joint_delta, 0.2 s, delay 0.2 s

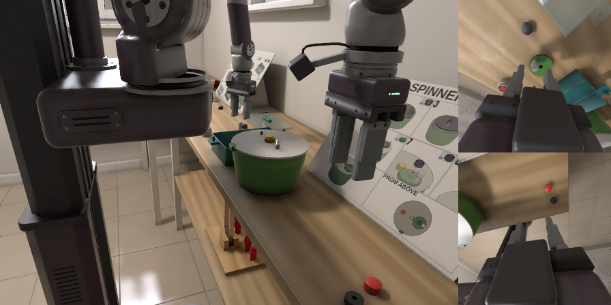R joints 30 2 37 119 0 21 -27, 293 -321 191, 1 0 -100, -4 -100 0, 45. L joints 26 34 33 99 0 14 7, 373 342 76, 0 0 -100, 55 -83 0, 42. Torso joints 830. Base. Camera 9 -627 364, 29 87 -39, 95 -31 2

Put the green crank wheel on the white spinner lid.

R501499500501500500499500 L498554515465502464500500 B500500500
